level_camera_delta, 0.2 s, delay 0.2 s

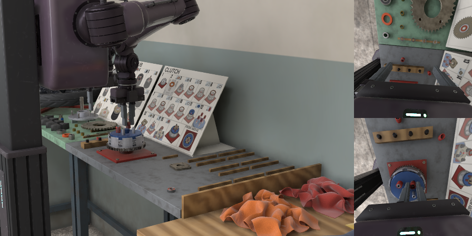R -172 397 1784, 0 100 0, 84 0 55, 16. L -274 374 1970, 0 100 0, 84 0 55, 110. Base. Camera 508, 0 21 98, 100 0 0

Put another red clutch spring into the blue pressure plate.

R500506499501500500515 L500500500500500500500 B500500500
